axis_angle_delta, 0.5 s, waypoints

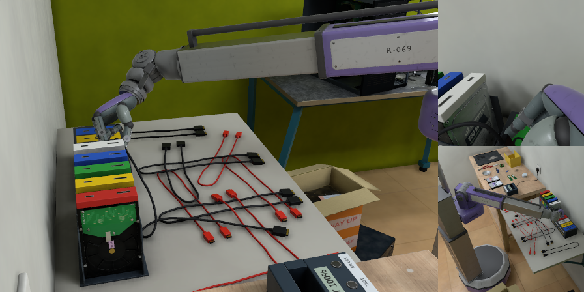R 628 -521 116, 21 68 -70, 95 -30 0, 3, tips 14 30 122, 15 65 123, 7 33 71, -8 29 64, -17 31 57. Base. Camera 1019 438 604, -52 -74 -43, -82 57 2

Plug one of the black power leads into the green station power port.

position: -0.1 -0.2 -0.9; rotation: -0.92 0.31 -0.23 2.2; gripper: 0.0; thumb: 0.1 0.9 -0.2; index: 0.1 -0.7 -0.1; middle: 0.0 0.0 0.0; ring: 0.0 0.0 -0.1; little: 0.1 0.0 0.1
base: 0.0 0.0 0.0
